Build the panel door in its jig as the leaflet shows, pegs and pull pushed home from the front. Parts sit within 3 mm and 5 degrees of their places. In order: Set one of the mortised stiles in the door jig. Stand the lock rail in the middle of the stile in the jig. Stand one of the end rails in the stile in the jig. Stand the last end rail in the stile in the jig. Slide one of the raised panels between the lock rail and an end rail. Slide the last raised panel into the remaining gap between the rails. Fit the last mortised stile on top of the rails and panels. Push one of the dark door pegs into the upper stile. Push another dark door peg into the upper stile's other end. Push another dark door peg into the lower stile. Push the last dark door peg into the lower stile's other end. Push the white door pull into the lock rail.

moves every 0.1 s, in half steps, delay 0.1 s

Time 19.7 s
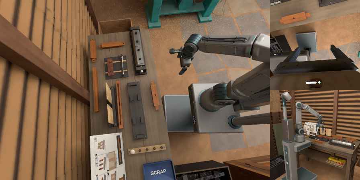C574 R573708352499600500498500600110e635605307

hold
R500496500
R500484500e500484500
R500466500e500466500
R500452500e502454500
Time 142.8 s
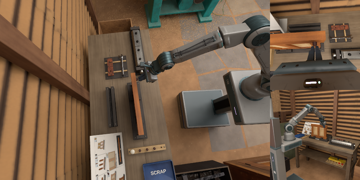C574 R508704325446584491484500599004e618616342

R507500503
hold
hold
hold
R525502502503498495500
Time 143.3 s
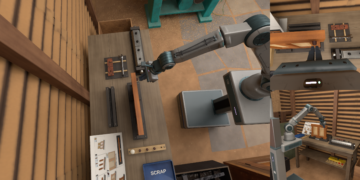C574 R509704325446584491484500599004e619615342

R547506502510494488500
R557512498517490481500
R551520489522486478531
R544528486526484477500
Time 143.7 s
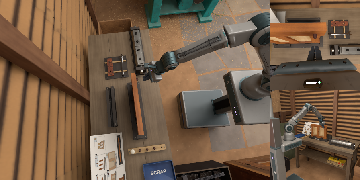C574 R518706325455589495479494597006e621612338

R544530482529482479500
R541532480529482481500
R539534477529482481500
R538536475529484479500e483510460
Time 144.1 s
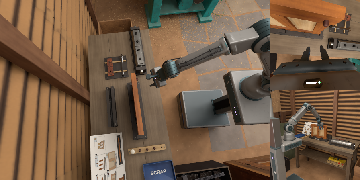C574 R526712322466594507466481592035e620611332

R540538475527484479500e481514461
R538538475527484479500
R538536473526484477500
R538536471526484475500
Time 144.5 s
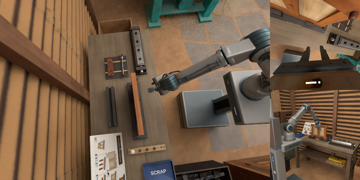C574 R534719317479595523452469582035e616613323

R538538473526484475500
R538538473524484473500
R538536471521484472500
R538536471521486472500
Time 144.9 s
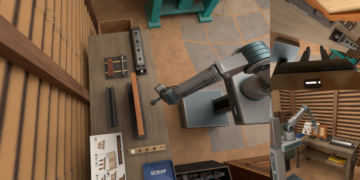C574 R543728310494591540435466568035e611621312

R538536471519486472500
R538536471519486470500
R538536473519486468500
R538536471517486469500
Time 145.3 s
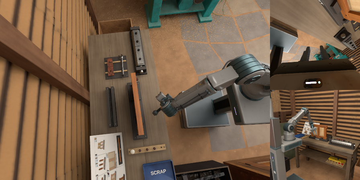C574 R551736305507585553422472556035e606630303

R535534469517486469500
R535534469517486469500
R536536471517486469500
R535534469519486468500
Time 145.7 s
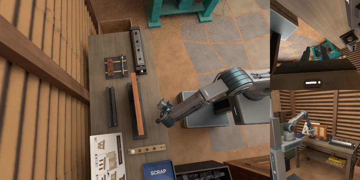C574 R557742299518576562413483546035e603639297

R535534469521486470500
R535534469522486474500
R532532472522486478500
R519520482516490485500
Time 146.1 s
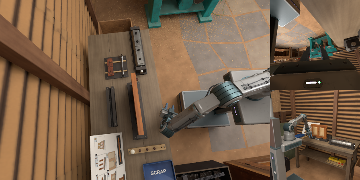C574 R565749293526561575406496535035e601652287

R507508493
hold
hold
B501500501
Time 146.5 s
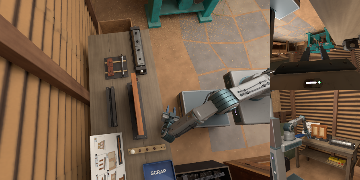C574 R567752291526554580405500531035e601658282

B507500507
B518500519
B533501535
R497502496 B545502548
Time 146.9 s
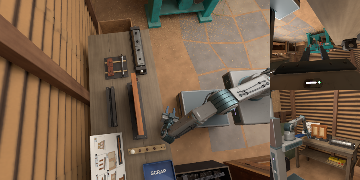C574 R564752286523555580404500528035e596658277

B555503558
B561504563
R500500498 B565504567
B566504567
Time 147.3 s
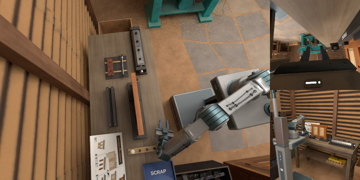C574 R548752259509554583401500511035e581658255

B563504564
B557503559
B547502549
R502498502 B536502537
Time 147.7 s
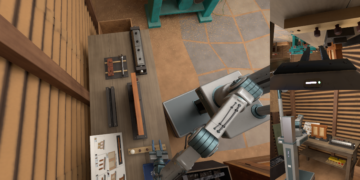C574 R536752228494554584400500493035e570658231

B523501524
R501498504 B510501510
hold
hold
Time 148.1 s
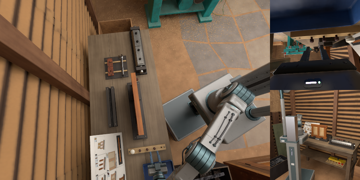C574 R533752217489554583401500487035e568658225

hold
hold
hold
hold
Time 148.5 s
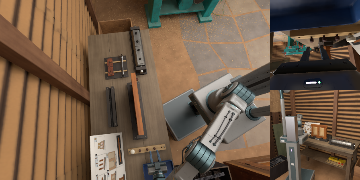C574 R534752218490554583401500487035e568658225

B500500500
hold
hold
R506512514
R513524526
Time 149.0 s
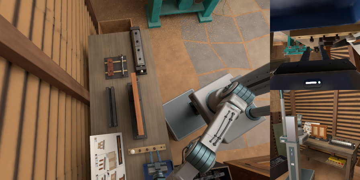C574 R534752218489554583401500487035e568658225

R512530526
R506528514
R503524505
R501518502
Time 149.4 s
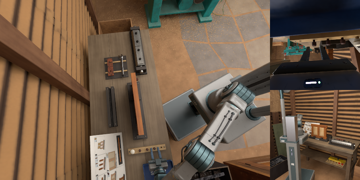C574 R536758222490554583401500487035e567660226

R500510500
R500504500
hold
R500500500500498500466
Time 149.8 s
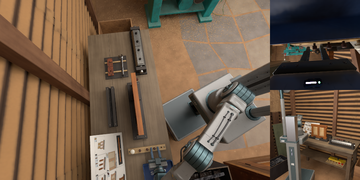C574 R536760223490554583401500487035e567661225

hold
hold
hold
hold
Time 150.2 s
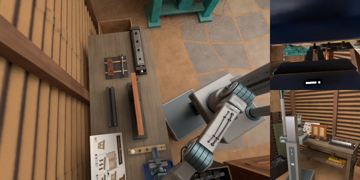C574 R536760222489554583401500486015e567661225

hold
R499466502
R499434502499500502500
R498422506496500515500
R494430513496500530500
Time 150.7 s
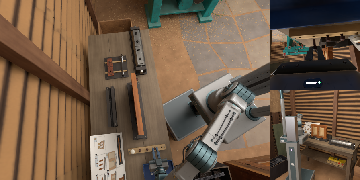C574 R536751223488555583401499486015e568655226

R492436521498502539500
R493444527500502539500
R493450531502502540500
R493452531502504540500e524458502
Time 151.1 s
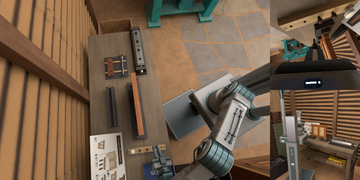C574 R534737228473550582406469488015e575638227

R493454531499504541500
R492456535499502541500
R495458534500500539500
R497460532500500539500
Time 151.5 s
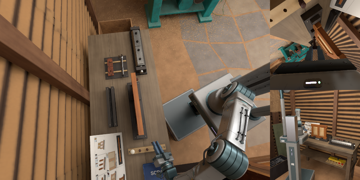C574 R533729234462542582417446490015e579632227

R497462532497500541500
R495462532495500540500
R495462532495498540500
R493462531493498540500
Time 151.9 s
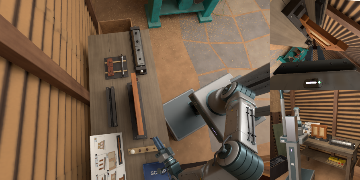C574 R532720242450531581438422492015e587625227

R494464529493496540500
R494464529493496540500
R495466528493494540500
R493464527491496539500
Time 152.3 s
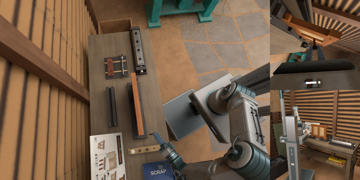C574 R530714247442521579460409494015e591622226

R490464528491496539500
R488464528494496538500e508496500
R491468526495498534500
R492472523496500530500
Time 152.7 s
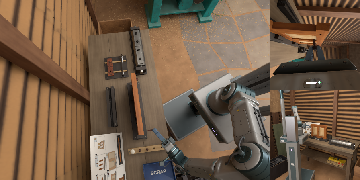C574 R528707253435508576486401499015e594620226

R494480515499500520500
R495488509501500513500
hold
R499498502
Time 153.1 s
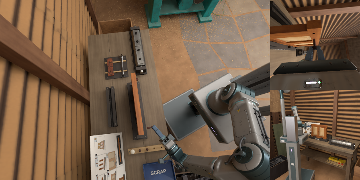C574 R527703256435500576500400500015e594621225

hold
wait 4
R494502500499500502509
R485504500497498503500
R482504499
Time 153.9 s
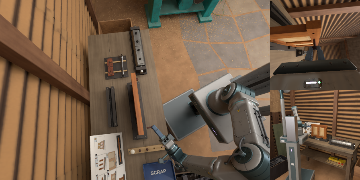C574 R526703256435500576501400501016e594622225

R484502498500498500509
R486500498
R486500498500500500500
R482500499500500500509
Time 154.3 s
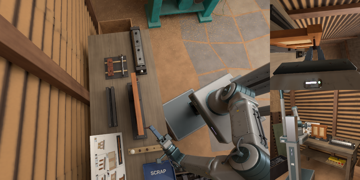C574 R523703256434500575501400501016e593622225

R480500499
R478500498
R478500496
R480500497
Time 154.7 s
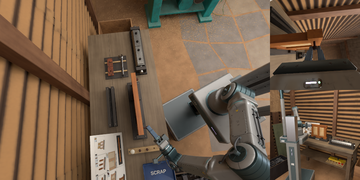C574 R519703255434500575501400500016e591623225

R482500497
hold
hold
hold
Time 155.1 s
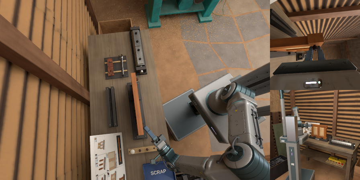C574 R516703255434500575501400500016e590624225

R500498500500500500512
hold
hold
hold
R502500501
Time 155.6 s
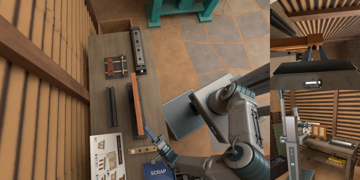C574 R516703255434500575501400500028e590624225

R518500503
R534500505
R528500504
R512500501
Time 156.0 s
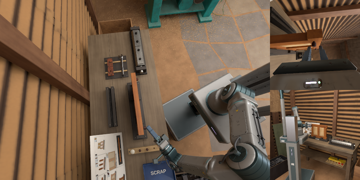C574 R520703255434500575501400500028e591623225

hold
hold
R502500501498500499479
hold
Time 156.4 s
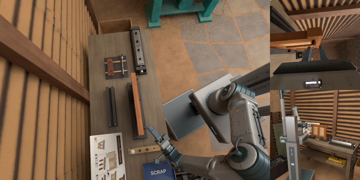C574 R521703255434500575501400500028e592623225

hold
hold
R498500499
R490500499
R482500499
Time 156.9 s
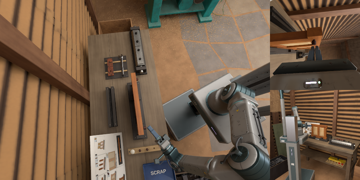C574 R521703255434501575501400501004e592622225

hold
hold
R504500499
R508500500
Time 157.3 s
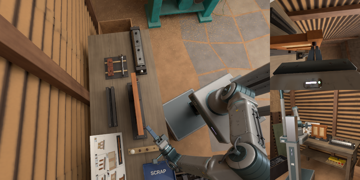C574 R519703255434501575501400501004e591623225

hold
hold
hold
R518502503502500492500
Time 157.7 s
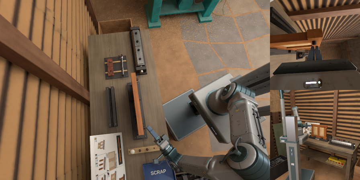C574 R520703255434501575501400501004e591623225

R537506502502500484500
R536512495503502474500
R524520490503502466500
R511528482504504462500
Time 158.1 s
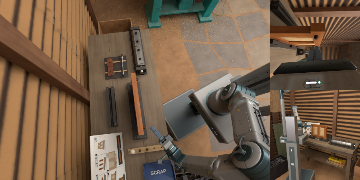C574 R526705255435508576487401499004e593620226

R506530477506504462500
R502534471508504463500
R498538470509504461531
R494540467509504461500
